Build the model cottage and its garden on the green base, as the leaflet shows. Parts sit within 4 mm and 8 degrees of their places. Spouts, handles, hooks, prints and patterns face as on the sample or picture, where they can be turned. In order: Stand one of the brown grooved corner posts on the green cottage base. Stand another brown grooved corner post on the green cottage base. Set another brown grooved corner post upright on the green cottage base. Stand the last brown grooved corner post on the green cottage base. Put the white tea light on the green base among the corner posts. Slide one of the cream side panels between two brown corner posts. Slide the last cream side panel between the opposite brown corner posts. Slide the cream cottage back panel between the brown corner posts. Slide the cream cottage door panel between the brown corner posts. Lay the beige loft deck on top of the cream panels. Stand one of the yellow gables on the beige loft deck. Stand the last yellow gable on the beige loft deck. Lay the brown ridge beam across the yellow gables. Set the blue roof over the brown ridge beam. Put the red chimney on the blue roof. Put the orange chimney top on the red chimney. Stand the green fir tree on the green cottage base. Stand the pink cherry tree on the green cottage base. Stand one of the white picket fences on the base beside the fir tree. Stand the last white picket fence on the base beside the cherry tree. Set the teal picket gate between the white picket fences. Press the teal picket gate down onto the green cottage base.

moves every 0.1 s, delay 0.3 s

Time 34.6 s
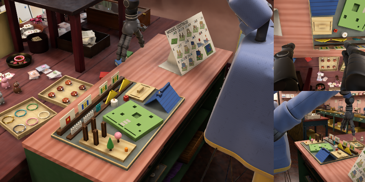C534 R490713659500600499442499419152t500408677i515590678m485590678e587603709

R500499498
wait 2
Re498500502
R501499499e497498503
Re497498504
Re496498504
R500500498e496497504
Re495496504
Re495495505
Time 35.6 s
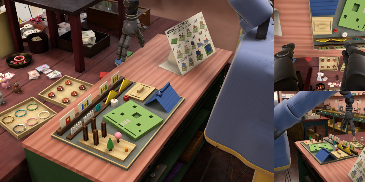C534 R490713659500600500442500419152t500408677i515590678m485590678e586601710

Re495494505
Re494494505
Re494494505
Re494493505
Re494493505
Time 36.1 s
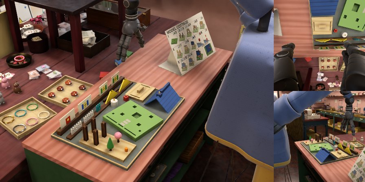C534 R490713659500600499442500419152t500408677i515590678m485590678e583597711

Re494494506
Re494494505
R501499499e494494505
Re494494505
Re494494505
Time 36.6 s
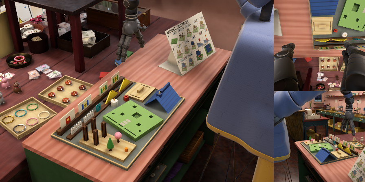C534 R490713659500600499442499419152t500408677i515590678m485590678e580592713

Re493494504
Re493493504
Re493493504
Re493493504
Re493493504
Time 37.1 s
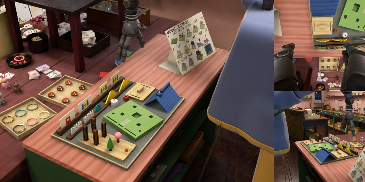C534 R490713659500600499442500419152t500408677i515590678m485590678e576587715

Re494493503
Re494494503
Re494495503
Re495496503
R501498498e496497502
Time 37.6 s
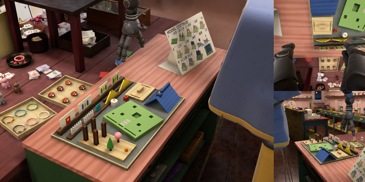C534 R490713659500600499442499419152t500408677i515590678m485590678e573582716

Re497498502
hold
Re498499501
hold
Re498500501
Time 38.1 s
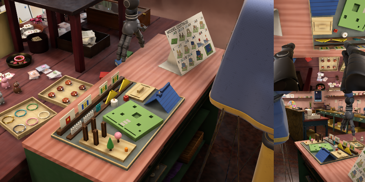C534 R490713659500600499442499419152t500408677i515590678m485590678e571579717

hold
hold
hold
hold
hold
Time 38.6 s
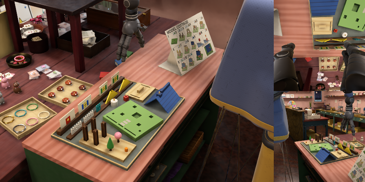C534 R490713659500600499442499419152t500408677i515590678m485590678e570578717

B500500509
B500500525
B500500541
B500500553
B500500561
B500500561
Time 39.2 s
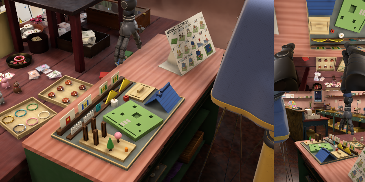C534 R484713649500600499448499415152t500408677i515590678m485590678e559578713

B500500555
B500500543
B500500526
hold
hold
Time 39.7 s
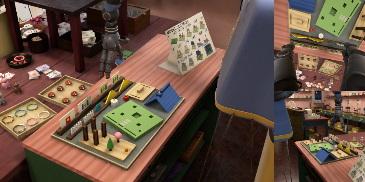C534 R467713617500600500466500406152t500408677i515590678m485590678e528578695

hold
hold
hold
R499498491500498500500t500507500i500494500m500494500
R499498483500496500500t500512500i500488500m500488500
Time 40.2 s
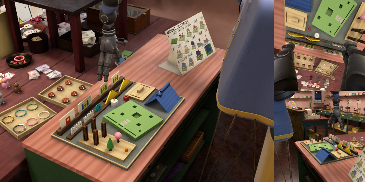C534 R466713615500600499468499405152t500408677i515590678m485590678e525578693

R498504472500492500500t500511500i500489500m500489500
R497511464500488500500t500509499i500490499m500490499e479507473
R495517455501483500500t500507499i500490499m500490499e474508464
R494520449501478501500t500506500i500489500m500489500e471512458
R495522446500475501500t500506500i500488500m500488500e472512456
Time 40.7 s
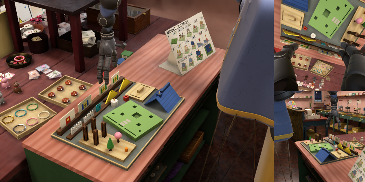C534 R465716604500600499479499402133t500421677i515577678m485577678e519580685

R495522447499474500500t500507500i500488500m500488500e475512456
R495522448500474500500t500508500i500488500m500488500e476514453
R495521448500475501500t500508500i500488500m500488500e478515451
R495519452499479501500t500508500i500488500m500488500e482514456
R496517458499483501500t500509500i500488500m500488500e486513462
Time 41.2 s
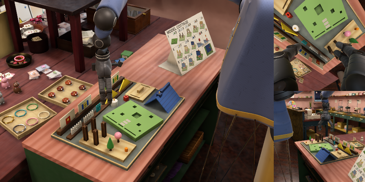C534 R461728576501600500525500403104t500432677i515559678m485559678e504585659

R497515468500488501500t500509500i500488500m500488500e489513470
R499513476500492500500t500510500i500488500m500488500e492512478
R499510485499495500500t500509500i500488500m500488500
R500508492t500511500i500488500m500488500
R500504496t500512500i500488500m500488500
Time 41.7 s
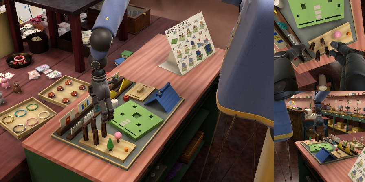C534 R459738556500600500553500415073t500445677i515541678m485541678e497591639

Rt500512500i500488500m500488500
Rt500512500i500495500m500495500
Rt500512500i500495500m500495500
Rt500512500
Rt500502499i500497499m500497499
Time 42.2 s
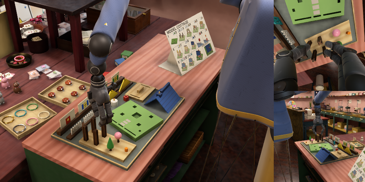C534 R459740553500600499554499416040t500462677i515525678m485525678e496593637

R501498499t500509497i500491497m500491497
R501498498t500502500i500499500m500499500
Rt500509498i500495499m500495499
Rt500515495i500491497m500491497
Rt500499501i500502501m500502501
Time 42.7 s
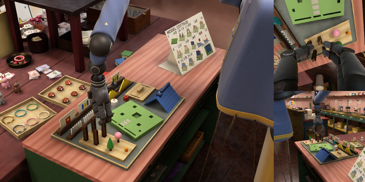C534 R459740553500600499554499416020t500475675i515518677m485518677e496593637

Rt500496503i500506502m500506502
R502502500t500495504i500506503m500506503
R502507501m500502501
R502512501t500501500
R501513500
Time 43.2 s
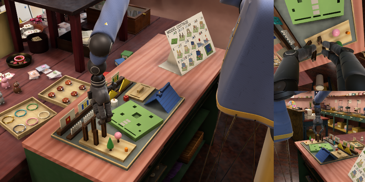C534 R459741553500600499554499416020t500478676i515520678m485520678e496593637

R501511499501500501500
R501507499
R502504499
hold
hold
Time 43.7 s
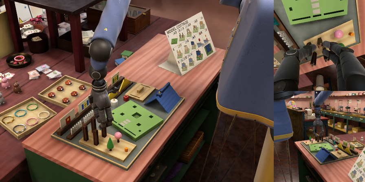C534 R459747554500600500554500416019t500479676i515520678m485520678e495598637

hold
Rt500505500i500494500m500495500
R500499499
Rt500505500i500494500m500495500
Rt500499500i500499499m500495500
Rt500499500m500495500
